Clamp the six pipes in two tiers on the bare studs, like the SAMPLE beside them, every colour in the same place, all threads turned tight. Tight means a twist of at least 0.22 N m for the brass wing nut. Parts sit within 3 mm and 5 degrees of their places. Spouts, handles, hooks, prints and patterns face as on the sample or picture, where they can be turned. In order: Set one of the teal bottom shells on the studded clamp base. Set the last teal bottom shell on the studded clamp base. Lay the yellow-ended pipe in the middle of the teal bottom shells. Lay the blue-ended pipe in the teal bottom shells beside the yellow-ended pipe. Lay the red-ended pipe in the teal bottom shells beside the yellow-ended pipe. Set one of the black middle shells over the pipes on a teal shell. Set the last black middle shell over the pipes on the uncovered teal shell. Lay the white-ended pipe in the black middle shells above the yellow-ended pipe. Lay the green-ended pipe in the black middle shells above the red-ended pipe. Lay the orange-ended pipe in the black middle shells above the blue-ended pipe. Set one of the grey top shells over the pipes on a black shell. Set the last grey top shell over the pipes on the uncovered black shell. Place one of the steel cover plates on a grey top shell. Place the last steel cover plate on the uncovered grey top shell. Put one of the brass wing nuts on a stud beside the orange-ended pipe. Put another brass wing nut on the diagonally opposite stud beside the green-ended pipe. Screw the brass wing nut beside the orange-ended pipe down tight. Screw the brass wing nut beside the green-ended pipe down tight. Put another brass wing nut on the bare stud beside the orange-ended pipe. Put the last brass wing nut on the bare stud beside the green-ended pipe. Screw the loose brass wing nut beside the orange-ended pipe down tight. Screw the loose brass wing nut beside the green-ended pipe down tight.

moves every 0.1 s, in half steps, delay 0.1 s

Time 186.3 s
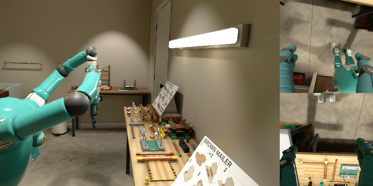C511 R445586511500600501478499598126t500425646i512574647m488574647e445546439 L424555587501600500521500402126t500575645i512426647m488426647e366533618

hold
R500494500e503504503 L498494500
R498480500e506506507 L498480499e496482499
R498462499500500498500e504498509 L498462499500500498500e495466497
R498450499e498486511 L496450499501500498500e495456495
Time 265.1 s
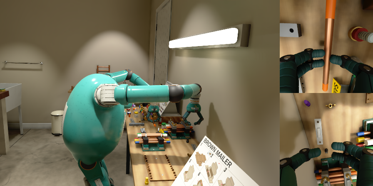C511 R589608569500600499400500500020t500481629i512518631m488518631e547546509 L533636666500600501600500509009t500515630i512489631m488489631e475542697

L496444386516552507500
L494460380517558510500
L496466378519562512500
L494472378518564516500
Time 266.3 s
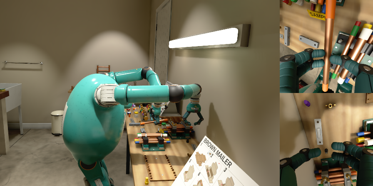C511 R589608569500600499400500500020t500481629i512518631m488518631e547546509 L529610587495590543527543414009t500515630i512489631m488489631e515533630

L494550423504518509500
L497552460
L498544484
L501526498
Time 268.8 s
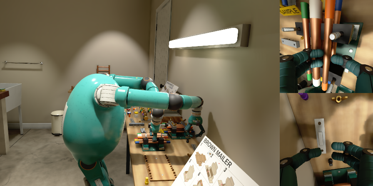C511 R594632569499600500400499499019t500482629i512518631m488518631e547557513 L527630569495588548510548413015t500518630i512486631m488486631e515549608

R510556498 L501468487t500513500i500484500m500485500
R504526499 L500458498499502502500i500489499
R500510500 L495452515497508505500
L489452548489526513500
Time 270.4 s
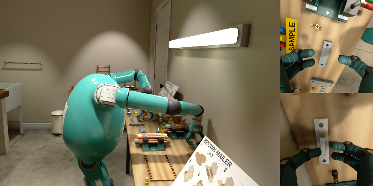C511 R596642568500600500400500499019t500482629i512518631m488518631e546565516 L515621616500600504404501473046t500532630i512469630m488469631e496541680

L491590539496520501500
L494574520
L497550507
L500526502
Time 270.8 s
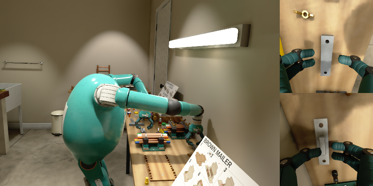C511 R596642568500600500400500499019t500482629i512518631m488518631e546565517 L513636624499600500401499487046t500532630i512469630m488469631e488551688

R500500500
hold
hold
L500514498498500499500t500496499i500505500m500505499
L500528498
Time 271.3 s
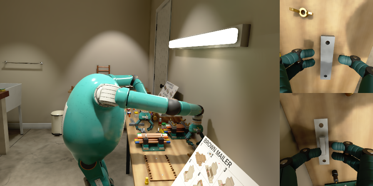C511 R596642568500600500400500499019t500482629i512518631m488518631e546565517 L514640624500600500401500487046t500532630i512469630m488469631e489553688

L500530500i500505500m500505500
L500520500t500495500i500505500m500505500
L500510500i500505500m500505500
Li500505500m500505500
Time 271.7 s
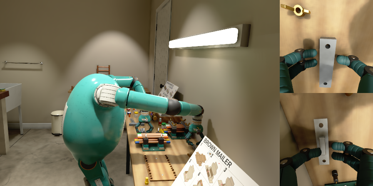C511 R596642568500600500400500499019t500482629i512518631m488518631e546565517 L514645624500600499401500487037t500528629i512474630m488475630e489557688

Lt500497500i500505500m500505500
Lt500497500i500505500m500505500
Lt500497500i500505500m500505500
Lt500500499i500501499m500501499
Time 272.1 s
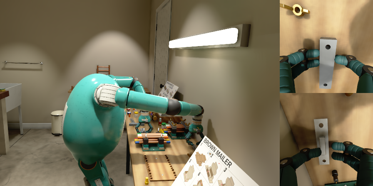C511 R596642568500600500400500499019t500482629i512518631m488518631e546565517 L514645624500600499401500487028t500525630i512479630m488479631e489557688

Lt500496497i500503498m500503498
Lt500492496i500505497m500505497
Lt500491496i500506497m500506497
Lt500491496i500507497m500508497
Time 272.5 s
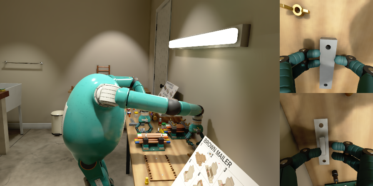C511 R596642568500600500400500499019t500482629i512518631m488518631e546565517 L514645624500600499401500487026t500524629i512481630m488481630e489557688

L500492500t500491497i500508497
L500482498
L503464493
L507448484e509464494
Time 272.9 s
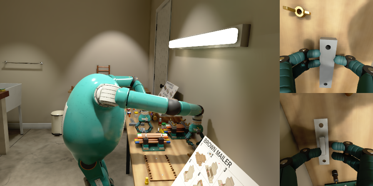C511 R596642568500600500400500499019t500482629i512518631m488518631e546565517 L513643623500600499401500487025t500523629i512481630m488481630e489556688

L513432460e527458477
L522424435e543460457
L527426415e556466440
L531430404e561470426
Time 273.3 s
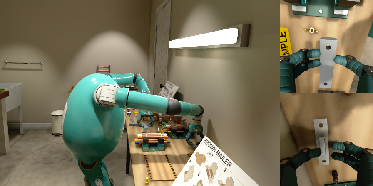C511 R596642568500600500400500499019t500482629i512518631m488518631e546565517 L517628613500600499401500487025t500523629i512481630m488481630e494548683

L532440400500502500500e561476418
L533444398e555476411
L532448394e547478405
L532458394e541482402
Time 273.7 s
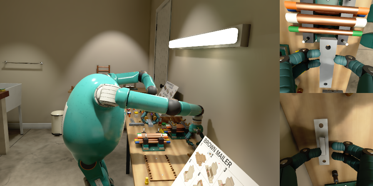C511 R596642568500600500400500499019t500482629i512518631m488518631e546566516 L524614591500600500401500488025t500523629i512481630m488481630e507542665

L529478407
L523498425
L517516451
L509528475
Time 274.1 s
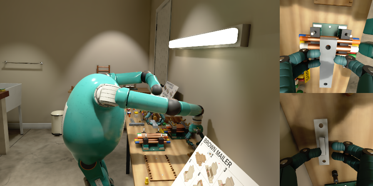C511 R596642568500600500400500499019t500482629i512518631m488518631e546565517 L530611572500600500401500488025t500523629i512481630m488481630e514541646

L503520493
L500506500
hold
hold
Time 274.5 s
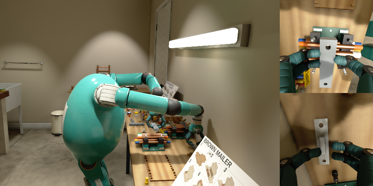C511 R596642568500600500400500499019t500482629i512518631m488518631e546565517 L530614570500600499401500488025t500523629i512481630m488481630e515543642

L521502501502502501500
L542506504505502503500
L544508504505502503500
L535506502504502501500
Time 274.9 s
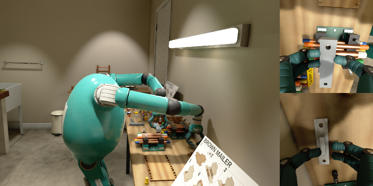C511 R596642568500600500400500499019t500482629i512518631m488518631e546565517 L536615571499600502401499489025t500523629i512481630m488481630e516544641

L519508502
L506508501
L500510500
L500510500
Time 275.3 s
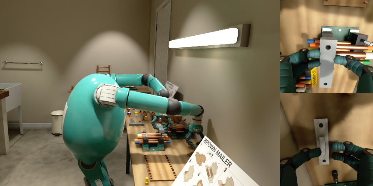C511 R596642568500600500400500499019t500482629i512518631m488518631e546565517 L540617571498600503401499489025t500523629i512481630m488481630e516545638

L500510500
L500510500
L500510500
L500510500
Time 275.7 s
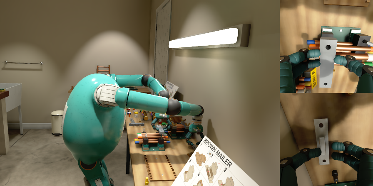C511 R596642568500600500400500499019t500482629i512518631m488518631e546565517 L540619571499600503401499490025t500523629i512481630m488481630e516547638

hold
hold
hold
L500516500
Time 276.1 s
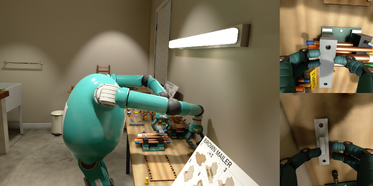C511 R596642568500600500400500499019t500482629i512518631m488518631e546565517 L540620571499600503401499489025t500523629i512481630m488481630e516547638

L500532500
L500536500
L500528500
L500518500
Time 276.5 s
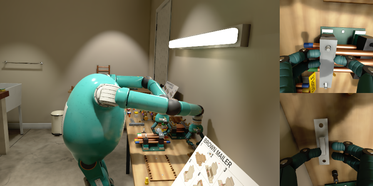C511 R596642568500600500400500499019t500482629i512518631m488518631e546565517 L540626571499600503401499489025t500523629i512481630m488481630e516550638

hold
Li500507498
hold
Lt500493498i500505499m500506498
L500500500t500498499i500502499m500502499
Lt500501500i500499500m500499500
L500500500t500502500i500498500m500498500
Lt500503500i500497500m500497500
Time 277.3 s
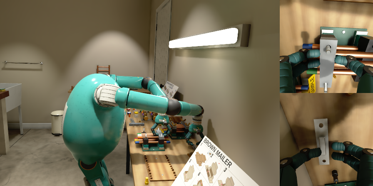C511 R596642568500600500400500499019t500482629i512518631m488518631e546565517 L540628571499600503401499489028t500525629i512480630m488480630e516552637

L500498500t500504500i500496500m500496500
L500494500t500509500i500490500m500490500
L500480498t500506500
L500464502
L495452515500496502500
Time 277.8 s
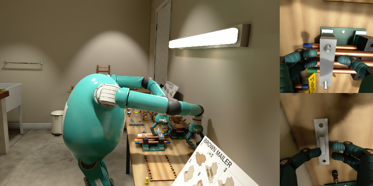C511 R596642568500600500400500499019t500482629i512518631m488518631e546565517 L540626571499600503401499489043t500532629i512472630m488472631e516551638

L488450536500490502500
L477462569500480500500t500499500
L466480600500468498500
L462498616500458498500e458480611
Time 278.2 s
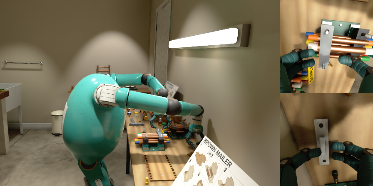C511 R596642568500600500400500499019t500482629i512518631m488518631e546565517 L537616579498600503402499481046t500533629i512469630m488469631e514544647

L460508618500450500500
L460516616500446500500
L460520616500442500500
L460520618500438500500
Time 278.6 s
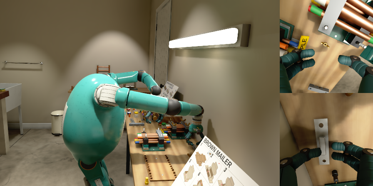C511 R596642568500600500400500499019t500482629i512518631m488518631e546565516 L528617604499600502415500448045t500532629i512469630m488469631e503542671

L460518618500436498500
L460518618501436498500e406492580
L460520618502438500500e401490569
L460522618500440500500e395492562
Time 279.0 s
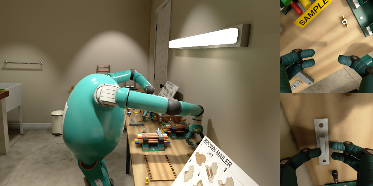C511 R596642568500600500400500499019t500482629i512518631m488518631e546565516 L521621627500600501444500417045t500532629i512469630m488469631e484541692

L462522618500442500500e393492552
L460528616500448500500e399494540
L463532614500454500500
L464546599500464500500
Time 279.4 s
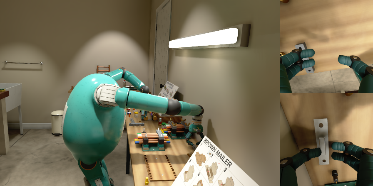C511 R596642568500600500400500499019t500482629i512518631m488518631e546565516 L512625653500600500486500401045t500532629i512469630m488469631e460539703

L472550583500474500500
L482550554500486500500
L491542525
L499524506
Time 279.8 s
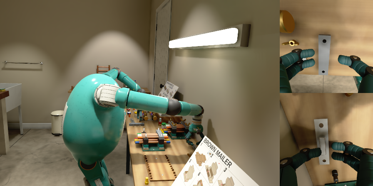C511 R596642568500600500400500499019t500482629i512518631m488518631e546565516 L505637674500600499511499401045t500532629i512469630m488469631e449541706

L500508500
hold
hold
L500514502t500494500i500504500m500504500
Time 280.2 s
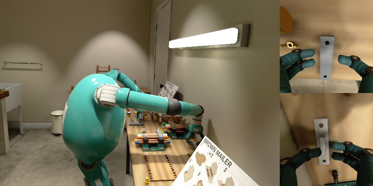C511 R596642568500600500400500499019t500482629i512518631m488518631e546565516 L505640675500600499511499401045t500532629i512469630m488469631e449543706

L502526501502500500500m500505500
L500528500t500494500i500505500m500505500
L500520500i500504500m500505500
L500510502t500498500i500504500m500505500
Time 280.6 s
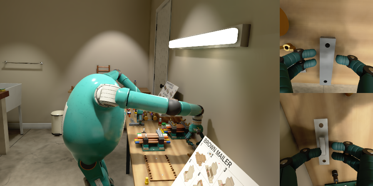C511 R596642568500600500400500499019t500482629i512518631m488518631e546565516 L505644675500600500511500401036t500527629i512473630m488473630e451545706

L500504500t500498500i500504500m500505500
Lt500498500i500504501m500505500
Lt500497500i500504501m500505500
Lt500497500i500505500m500501500
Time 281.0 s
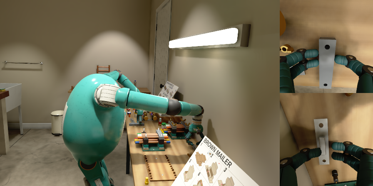C511 R596642568500600500400500499019t500482629i512518631m488518631e546565516 L505646675500600500511500401030t500525629i512477630m488478630e451546706

Lt500502500i500505500m500499500
Lt500499499i500501499m500502499
Lt500495497i500503498m500506498
L500492500t500490496i500505497m500508497
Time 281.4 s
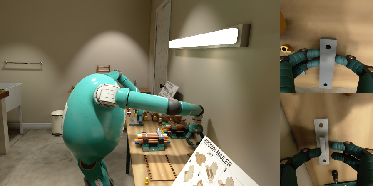C511 R596642568500600500400500499019t500482629i512518631m488518631e546565516 L505645675500600500511500401028t500525630i512480631m488479631e451546706

L500480498t500491496i500506497
L502462491500502500500t500491496i500507497m500508497
L505446476500506500500
L513436443500518500500e520476491
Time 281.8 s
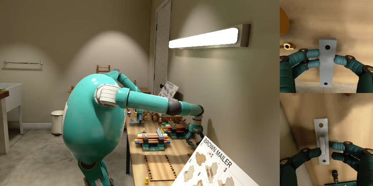C511 R596642568500600500400500499019t500482629i512518631m488518631e546565516 L505641674500600500510500401025t500523629i512480630m488481630e450544706

L519436413500530500500
L522444392500542500500
L522456384500550502500
L523462381500556502500e596500465
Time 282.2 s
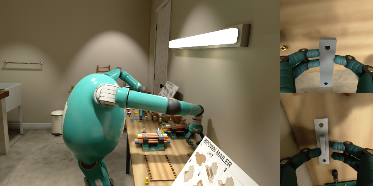C511 R596642568500600500400500499019t500482629i512518631m488518631e546565517 L508628657501600500489500401025t500523629i512480630m488481630e458540704

L525466379498560500500e602496453
L522468378498562500500e604496443
L522468378500564500500e603498430
L524468377500564500500e598496419
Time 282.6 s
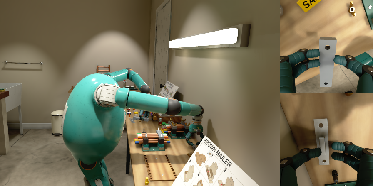C511 R596642568500600500400500499019t500482629i512518631m488518631e546566517 L513620631500600501447501415025t500523629i512480630m488481631e480540694

L525468379498562500500e590492411
L523468379499560502500e583492406
L522470378498558500500e573492399
L522472378500552500500
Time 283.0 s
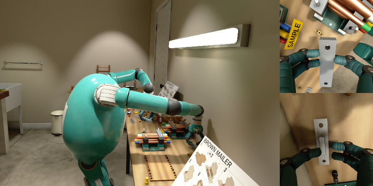C511 R595642568500600500400500499019t500482629i512518631m488518631e546566517 L518613604500600501414500450025t500523629i512480630m488481631e500538674

L523480379500546500500
L521498388498536500500
L517514406498526500500
L512528438500514498500
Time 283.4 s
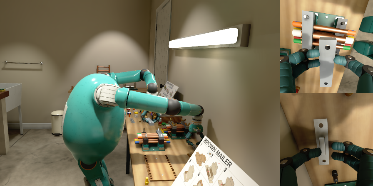C511 R596642568500600500400500499019t500482629i512518631m488518631e546565517 L523609578499600501402500482025t500523629i512480630m488481631e512538651

L505532470
L502522491
hold
hold
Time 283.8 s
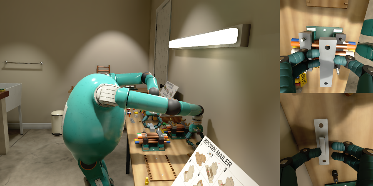C511 R596642568500600500400500499019t500482629i512518631m488518631e546565517 L525615569500600501401500489025t500523629i512480630m488481631e515542641

hold
R507500494 L477500497502502500500
R515500492 L455502494504502501500
R511506493 L453504495506502501500
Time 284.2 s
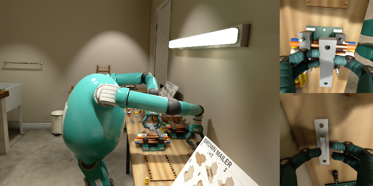C511 R596642568500600500400500499019t500482629i512518631m488518631e546565517 L523615569500600501401500489025t500523629i512480630m488481631e515542641

R502514500 L462504497506502501500
R498520500 L479506497t500492497i500507498m500509496
R500522500 L493508497502500500500
R502520500 L500510500
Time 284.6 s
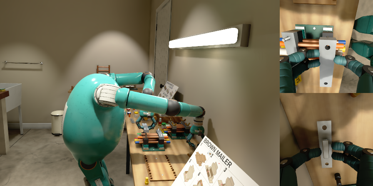C511 R597645567500600500400500499019t500482629i512518631m488518631e546567518 L515616568500600505400501490025t500523629i512480630m488481630e516542638

R500514502 L500510500
R500508500 L500510500
R500502500 L500510500
R500500500 L500510500
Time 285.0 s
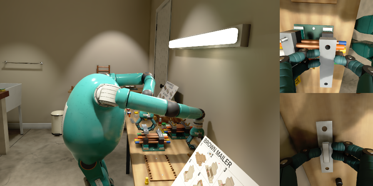C511 R598648567500600500400500499019t500482629i512518631m488518631e545569519 L515618568500600505401501490025t500523629i512481630m488481630e516543638

L500510500
hold
hold
hold
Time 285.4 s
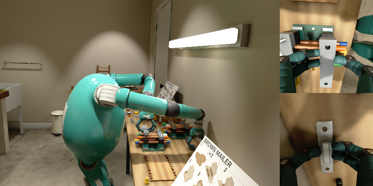C511 R598648567500600500400500499019t500482629i512518631m488518631e545569519 L515620568500600505400501490025t500523629i512481630m488481630e516544638

Rt500505500i500495500m500495500 L500516500
R500498500 L500532500
R500500500i500495500m500495500 L500536500
Rt500498500i500495500m500495500 L500528500e503510493
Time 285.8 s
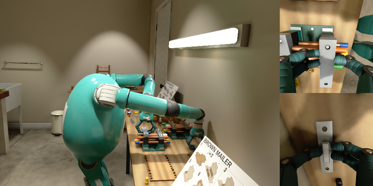C511 R598648567500600500400500499013t500485629i512515631m488515631e545569519 L515624568500600505400501490025t500523629i512481630m488481630e516547637

Rt500500499i500498499m500498499e502492501 L498516500
Rt500504497i500496497m500496497 L500504500
Rt500509495i500495496m500495496
hold
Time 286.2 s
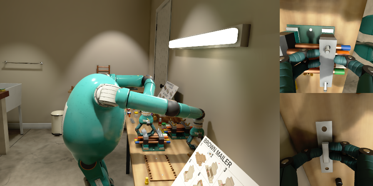C511 R598648567500600500400500499011t500484629i512512631m488512631e545568519 L515628568500600505400501490025t500523629i512481630m488481630e516548636

R500500500t500509495i500494497m500494497
Rt500508496
R500498500 Lt500493497i500505498m500507497
R500490500 Lt500498499i500502499m500502499
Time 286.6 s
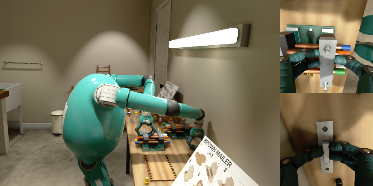C511 R598648567500600500400500499009t500486628i512512630m488512630e545568519 L515628568500600505400501490025t500523629i512481630m488481630e516548637

R498478500 Lt500501500i500499500m500499500
R492460502500506500500 L500498500t500502500i500498500m500498500
R480446503500518500500 Lt500503500i500497500m500497500
R465440506500540500500 Lt500504501i500496500m500496500
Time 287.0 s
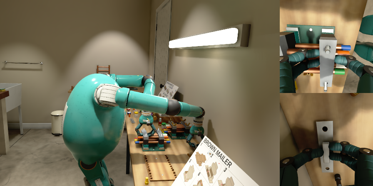C511 R597643567500600500400500501009t500486629i512512630m488512630e546565517 L515628568500600505400501490028t500525629i512479631m488480631e516548637

R451444510498560500500 L500496498t500504500
R447456510498570500500 L500480498t500501500i500497500m500496500
R447464510500574500500e502472475 L500460502
R450470508500574500500 L496448519500494500500
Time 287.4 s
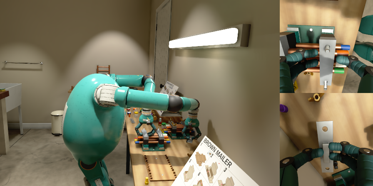C511 R589633569500600500406500533009t500486629i512512630m488512630e547558509 L515627568500600505400501490035t500528630i512476631m488476631e516547637

R452472507500574500500 L490448545500482500500t500499500
R453476509500574500500 L484464580500462498500
R453478511499574502500 L479482610500444498500
R455480509499574502500e501484494 L476498617500434498500
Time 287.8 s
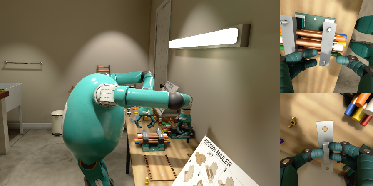C511 R576626571501600500443501582009t500486629i512512630m488512630e547554505 L513616578501600505403502475036t500527629i512475631m488474631e514540648

R457480508500574500500e500482492 L475506613500430498500
R456480506500574500500e499486494 L477512604500428498500
R457480508500574500500e499488496 L480514597500426498500
R455480509500576500500e500488498 L481514593500426498500
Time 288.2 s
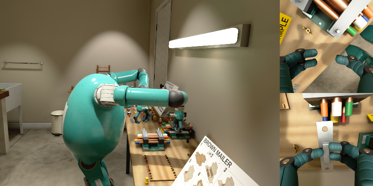C511 R566621573500600500495500600009t500486629i512512630m488512630e547551503 L508616602500600504428503430036t500527630i512475631m488474631e502539672

R455482509498576500500e500488500 L480514591500426498500
R455480509500574498500 L484510588501428498500
R453480509500574500500 L483512586500428498500
R448480508500574500500 L483512584500426498500
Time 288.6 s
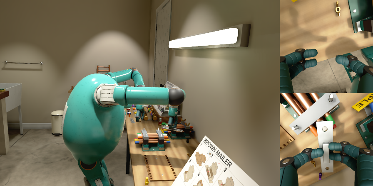C511 R556617575500600500549500587009t500486629i512512630m488512630e547548503 L504619622500600503477503403036t500527630i512475631m488474631e485539690

R445482511500574500500 L482512582500426498500e413492547
R441484512500574500500 L483512584500428498500e412488537
R437484511498572500500 L483512584500428498500
R431494512498564500500 L481512585500428500500
